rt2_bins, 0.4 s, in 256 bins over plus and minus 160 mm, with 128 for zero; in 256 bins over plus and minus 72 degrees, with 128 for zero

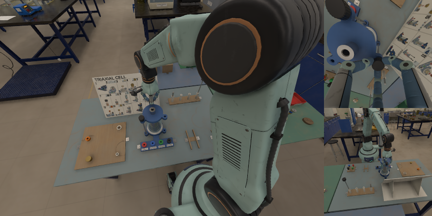R 441 195 229, 0 1 -100, 100 -1 0, 23, tips 0 -20 146, 18 9 146, -17 8 146. Base. Camera 40 198 718, 56 -9 -82, -16 -99 0

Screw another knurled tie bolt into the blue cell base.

0 128 128 127 128 128 39 240 128 128 128 128 128 128 128 128 128 128 128 128
